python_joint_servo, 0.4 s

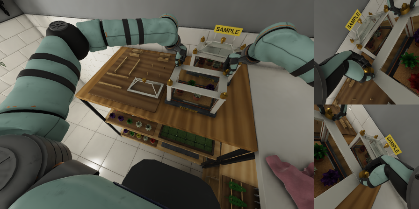R joints 83 50 -58 90 85 -83 66, 624 -115 149, -1 0 -100, 96 29 -1, 17, tips 11 26 104, 17 56 105, 3 54 105. L joints 99 52 -83 87 92 -64 60, 633 103 150, 0 1 -100, -93 36 1, 17, tips 13 -25 105, 20 -53 105, 5 -55 105. Torso joints 206. Base. Head 20 47. Camera 157 27 494, 50 23 -83, 34 -94 -6
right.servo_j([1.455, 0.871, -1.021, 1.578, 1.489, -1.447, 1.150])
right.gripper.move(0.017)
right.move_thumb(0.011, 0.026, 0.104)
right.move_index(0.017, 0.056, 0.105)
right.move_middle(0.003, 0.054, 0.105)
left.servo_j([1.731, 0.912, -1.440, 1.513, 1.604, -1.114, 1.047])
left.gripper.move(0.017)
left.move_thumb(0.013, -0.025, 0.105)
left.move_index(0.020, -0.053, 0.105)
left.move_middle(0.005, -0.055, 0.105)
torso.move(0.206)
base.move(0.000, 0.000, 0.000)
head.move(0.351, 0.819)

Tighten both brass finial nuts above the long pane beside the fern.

right.servo_j([1.658, 0.700, -1.251, 1.453, 1.636, -2.033, 2.336])
right.gripper.move(0.002)
right.move_thumb(0.015, 0.034, 0.101)
right.move_index(0.017, 0.049, 0.104)
right.move_middle(0.004, 0.052, 0.104)
left.servo_j([1.562, 0.794, -1.125, 1.117, 2.269, -1.332, -0.310])
left.gripper.move(0.002)
left.move_thumb(0.013, -0.034, 0.102)
left.move_index(0.019, -0.049, 0.104)
left.move_middle(0.005, -0.050, 0.103)
head.move(0.348, 0.820)
